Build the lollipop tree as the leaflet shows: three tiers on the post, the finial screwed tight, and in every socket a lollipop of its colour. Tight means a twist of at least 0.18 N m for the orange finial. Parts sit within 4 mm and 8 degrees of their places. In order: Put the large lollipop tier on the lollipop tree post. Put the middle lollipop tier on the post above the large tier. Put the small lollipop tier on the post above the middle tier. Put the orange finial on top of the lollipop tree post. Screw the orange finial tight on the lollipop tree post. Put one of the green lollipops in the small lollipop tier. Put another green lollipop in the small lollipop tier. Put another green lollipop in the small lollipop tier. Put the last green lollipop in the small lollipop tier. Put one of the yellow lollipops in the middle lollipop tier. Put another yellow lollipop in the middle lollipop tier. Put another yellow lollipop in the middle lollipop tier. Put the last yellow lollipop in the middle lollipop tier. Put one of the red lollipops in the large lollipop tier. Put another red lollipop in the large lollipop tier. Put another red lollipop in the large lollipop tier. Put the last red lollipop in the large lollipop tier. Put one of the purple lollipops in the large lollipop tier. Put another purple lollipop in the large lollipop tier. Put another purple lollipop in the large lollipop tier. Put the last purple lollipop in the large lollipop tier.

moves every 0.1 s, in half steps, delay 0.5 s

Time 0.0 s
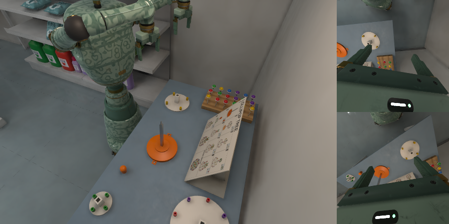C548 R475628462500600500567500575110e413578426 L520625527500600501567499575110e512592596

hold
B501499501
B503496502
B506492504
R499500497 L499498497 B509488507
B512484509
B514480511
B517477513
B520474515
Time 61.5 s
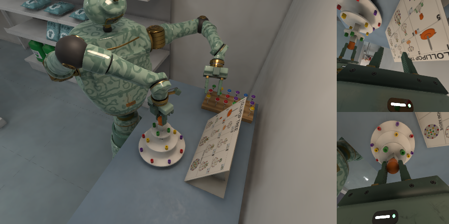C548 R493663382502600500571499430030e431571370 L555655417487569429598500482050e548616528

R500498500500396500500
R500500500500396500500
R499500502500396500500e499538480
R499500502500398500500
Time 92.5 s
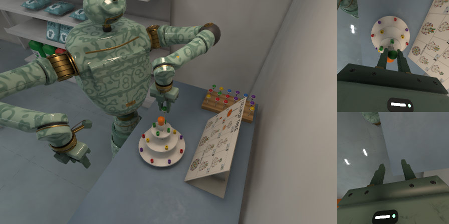C548 R423655325501600501594500465045e354594345 L498656390503600497592496460026e545592445

hold
hold
L499504502500500500515
hold
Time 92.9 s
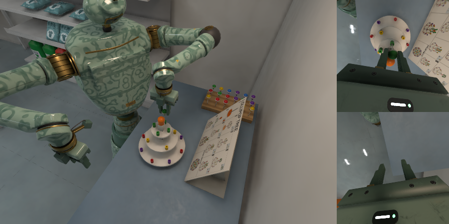C548 R423655325501600501594500465045e354594345 L498660390503600497592496460026e545595445

hold
hold
L499488502
L499472502
L501464504
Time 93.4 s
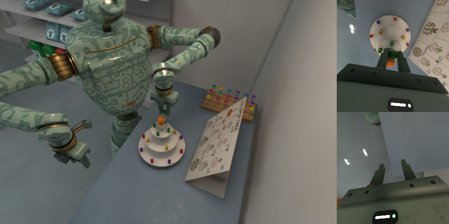C548 R423655325501600501594500465045e354594345 L498660390503600497592496460026e545595445

L505466508
L519476518500498500500
L535490534502492501500
L552502551502488501500
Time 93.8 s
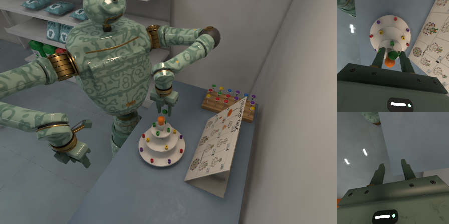C548 R423655325501600501594500465045e354594345 L498660390503600497592496460041e545595445

L566512564500484500500
L574518571500482500500
L578522573502482501500
L577526570502482501500
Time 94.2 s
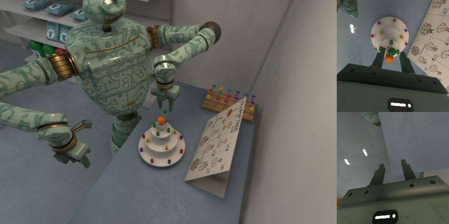C548 R423655325501600501594499465045e354594345 L500653392503600497592496461041e546591448

L577530568503480499500
L577532568503480499500
L577532568502480501500
L578534566500480500500
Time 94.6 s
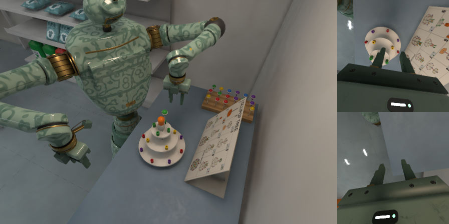C548 R423655325501600501594499465045e354594345 L513655405503600497596496472041e554593465

L578536566501480498500
L578536566503480499500
L578534566502480501500
L578534566500480500500
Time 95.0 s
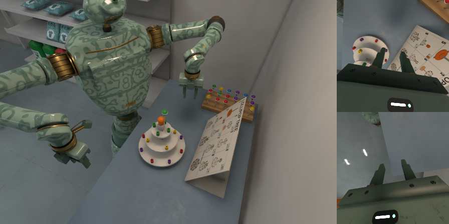C548 R423655325501600501594499465045e354594345 L530662420502600498599497486041e559600487

L576536568500480500500
L574536571502480501500
L572534573503480499500
L570534572501480498500
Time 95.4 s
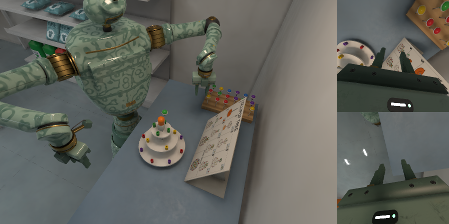C548 R423655325501600501594499465045e354594345 L547670435502600499600498501041e557609507

L569534574500478500500
L564534570500480500500
L557534561500484500500
L539534544500488500500
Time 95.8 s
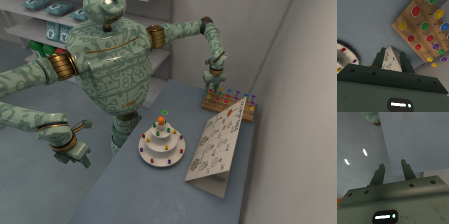C548 R423655325501600501594499465045e354594345 L564678450501600499599500516041e551614522

L518532521
L504522506501498498500
hold
hold
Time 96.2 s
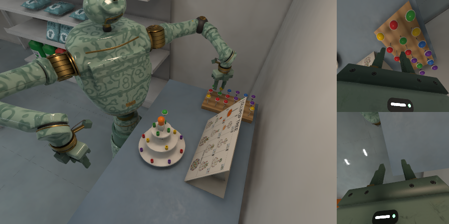C548 R423655325501600501594499465045e354594345 L579685466500600500595500531041e546617530

L500500500
hold
L499506497
L497514497
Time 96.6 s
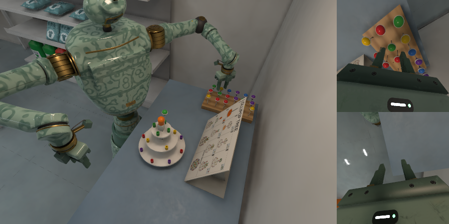C548 R423655325501600501594500465045e354594345 L584692472500600500593500536041e546617531

L497528497
L497542497
L498544499
L500532500
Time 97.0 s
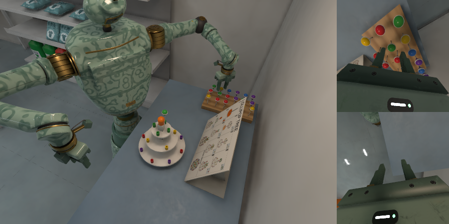C548 R423655325501600501594500465045e354594345 L584692472500600500593500536041e546617531

L499518502
hold
L500500500
hold
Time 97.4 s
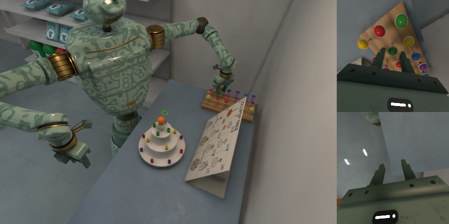C548 R423655325501600501594500465045e354594345 L584700471500600500593500536041e547618529

L500500500499498502482
hold
L498500499500500500500
hold
L500492500
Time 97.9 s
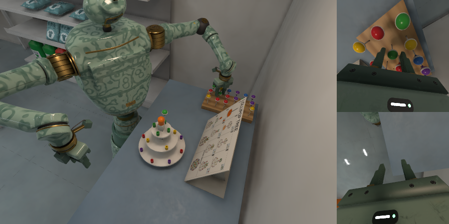C548 R423655325501600501594500465045e354594345 L584703472501600500593499536041e548618528

L499478502
L497454501
L497430501
L494412500500502500500e484502522
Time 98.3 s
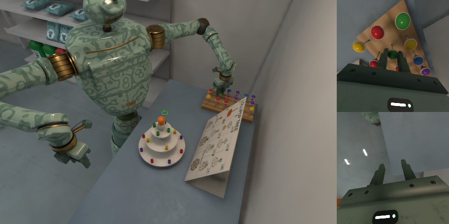C548 R423655325501600501594500465045e354594345 L584704472500600500593500537026e548618527

L486404493e486502516
L477408475500504500500
L468420452502506501500
L462436435502508501500
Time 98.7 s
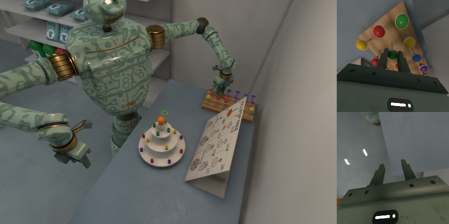C548 R423655325501600501594500465045e354594345 L584698471500600500593500536026e547617529

L458450421501510498500
L457460412500512500500
Re500502500 L456466410500512500500e536472430
L453470411500510500500
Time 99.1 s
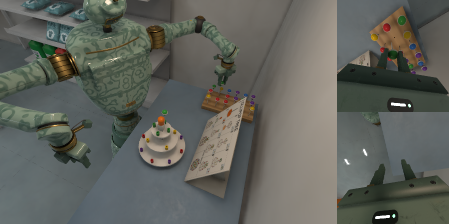C548 R423654325501600501594499465045e354594345 L581679469501600499594500535026e545617533

L451468412500510500500
L448468415500512500500
L446466419498512499500
L444464420498510499500
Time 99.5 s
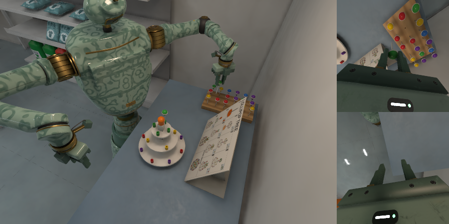C548 R423655325501600501594500465045e354594345 L572667452501600499596499528026e551614522

L444462420500510500500
L444462420500512500500
L441462421498512499500
L440462425497510501500
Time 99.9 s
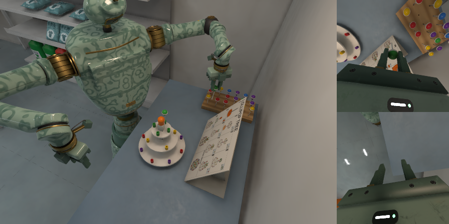C548 R423655325501600501594500465045e354594345 L562660432502600500598498520026e557607505

L437462428497510501500
L434464429498512499500
L430468430500512500500
L424470434500510500500
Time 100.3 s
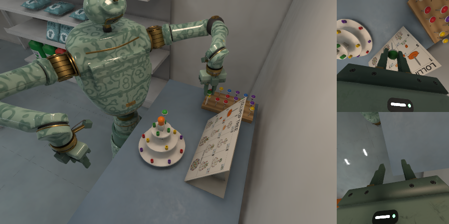C548 R423655325501600501594500465045e354594345 L550652414503600500599497512026e558600486

L419474441498510499500
L415478448498512499500
L410484455498512499500
L405492457498510499500
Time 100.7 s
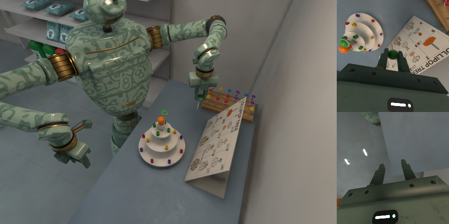C548 R423655325501600501594500465045e354594345 L538645400503600499600497505026e554592468

L404500459498510499500
L411510464498510499500
L424526470500508500500
L447542483499506502500
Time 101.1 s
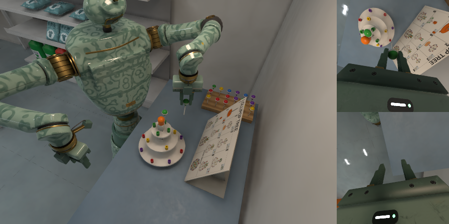C548 R423655325501600501594500465045e354594345 L518638384504600499600496496026e546586451

L473556492
L492558499
L499546502
L499528502
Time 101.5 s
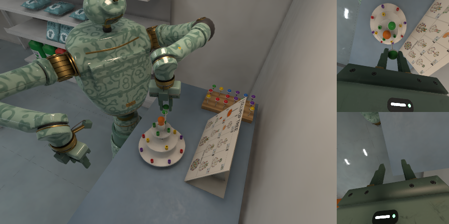C548 R423655325501600501594500465045e354594345 L498638375505600498599495488026e534584437

hold
hold
hold
hold
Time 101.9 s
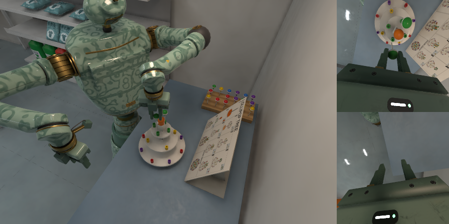C548 R423655325501600501594500465045e354594345 L490649372504600498599495485026e531590431

L504506501
L508512503501500498500
L506516502
L502516501
L500518500
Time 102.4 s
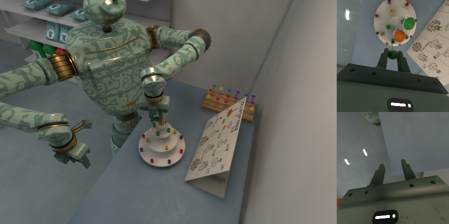C548 R423655325501600501594500465045e354594345 L490653372504600497599496485026e532592431

L499520502
L499518502
L500514500
hold
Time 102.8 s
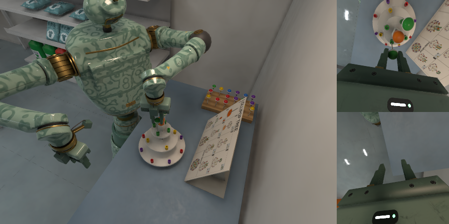C548 R423655325501600501594500465045e354594345 L491655372505600498599495485026e533593431

hold
L499500502
hold
L499500502500500500516
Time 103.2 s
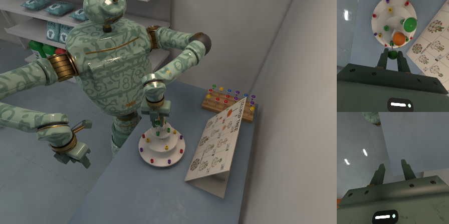C548 R423655325501600501594500465045e354594345 L491660372505600498599495485026e533596430

hold
hold
hold
L500496500
L499482502
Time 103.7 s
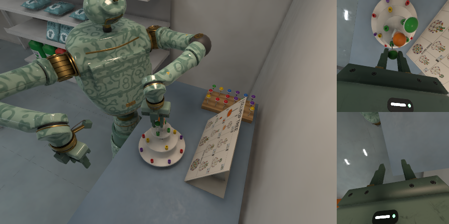C548 R423655325501600501594500465045e354594345 L491661372505600498599495485026e533596430

L499466502
L499456504
L502452507
L510462519500504500500
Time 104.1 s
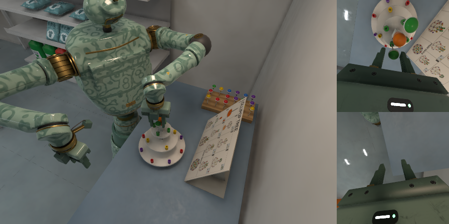C548 R423655325501600501594500465045e354594345 L491661372505600498599495485042e533596430

L523474532500510500500
L541480551500516500500
L557484567500522500500
L566488577500526500500
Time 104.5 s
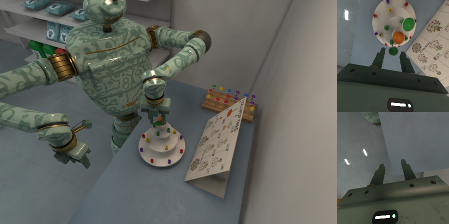C548 R423655325501600501594500465045e354594345 L491655372505600498599495485042e533592431

L568492582502526501500
L568498582502526501500
L566506581503526499500
L564514582503526499500
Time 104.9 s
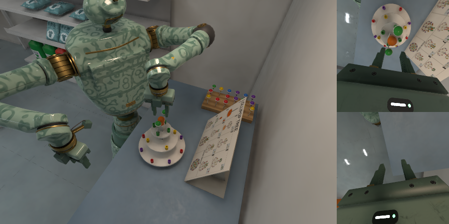C548 R423655325501600501594499465045e354594345 L496648379505600497597495478042e538589439

L563520584502524501500
L561524584502522501500
L559528583503522499500
L558532582503522499500
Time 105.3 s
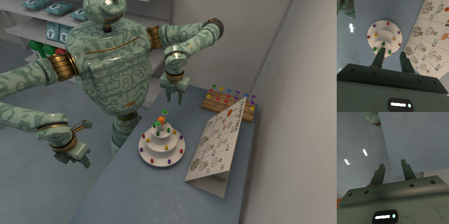C548 R423655325501600501594499465045e354594345 L510646396503600496591496459042e551592458

L557536584503520499500
L555536584503520499500
L556536582503520499500
L556538582503520499500
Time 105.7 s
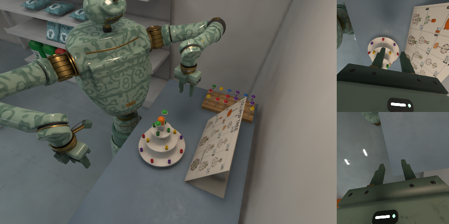C548 R423655325501600501594499465045e354594345 L524650414502600496582497443042e558599480

L556538582503520499500
L558538580503518499500
L558540580503518499500
L557540578503518499500
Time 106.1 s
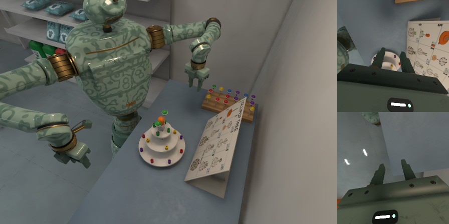C548 R423655325501600501594499465045e354594345 L537658433501600497572497431042e558609504

L557542578503516499500
L558542576501516498500
L558542576500516500500
L556544575500514500500
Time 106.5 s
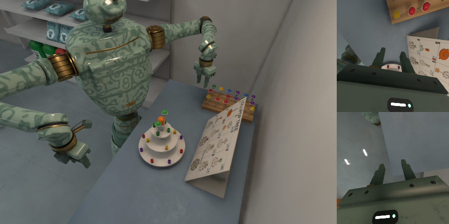C548 R423655325501600501594499465045e354594345 L549666451500600498561498421042e550615525

L556546573501514498500e473510528
L554544568501514498500e480514520
L547540559501512498500e487510512
L528538535e496504505
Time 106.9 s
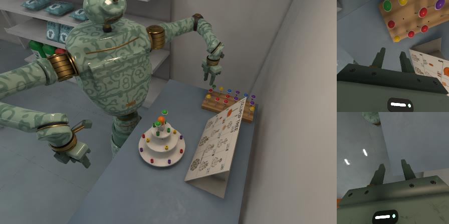C548 R423655325501600501594499465045e354594345 L562676468500600499550499413042e540616538

L510532512501502498500e503502499
L502518501e505502498
L500504500
hold
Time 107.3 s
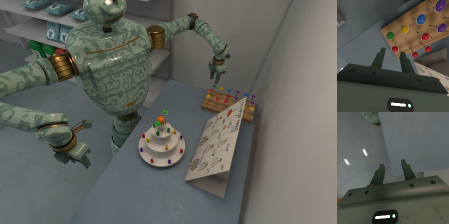C548 R423655325501600501594499465045e354594345 L574686484499600499540500408042e534618544

hold
hold
hold
hold
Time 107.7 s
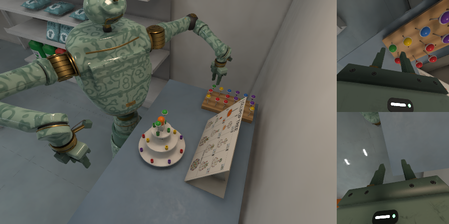C548 R423655325501600501594500465045e354594345 L577693489500600500537500407042e534619545

L501498498
hold
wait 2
L496510501
L494522500
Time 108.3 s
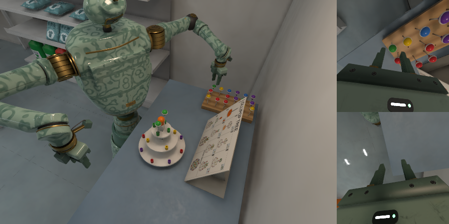C548 R423655325501600501594500465045e354594345 L578692489500600500537500407042e534619545

L496538499
L498548499
L498540499
L498526499500500500500
L497512501
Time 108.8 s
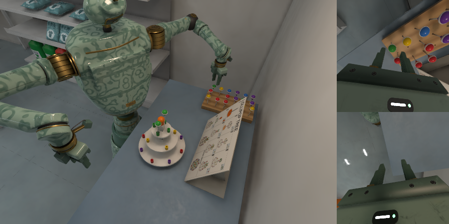C548 R423655325501600501594500465045e354594345 L578693489500600500537500407042e534619544

L499502502
hold
L500498500500500500482
hold
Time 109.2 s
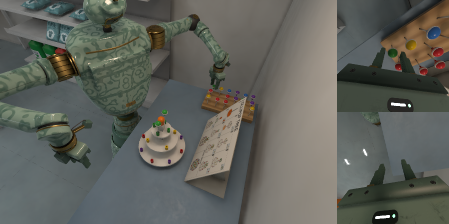C548 R423655325501600501594500465045e354594345 L577701489500600500537500407042e536619542

hold
hold
L500498500
L500486500500500500497
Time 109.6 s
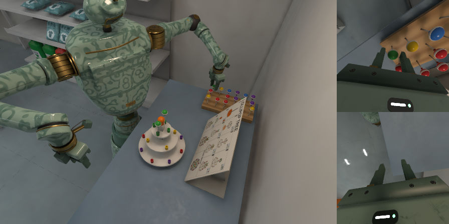C548 R423655325501600501594500465045e354594345 L577704489500600500537500407042e537619542

L500468500
L501442496e487502512
L507422492e493504508
L516414474500496500500
L519416454500492500500
